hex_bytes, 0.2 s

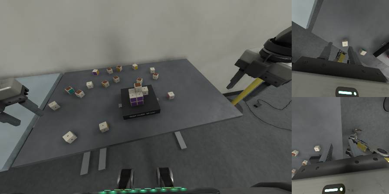R 315 234 231, 0 100 0, 37 0 -93, 51. L -382 278 159, 0 100 0, 83 0 56, 50. Base. Head -2 49. Camera 1245, 0 75 66, 100 0 0

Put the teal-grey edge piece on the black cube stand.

8008008008008008008A67F77DC8D07FF7FBC6D8AB800800800800800
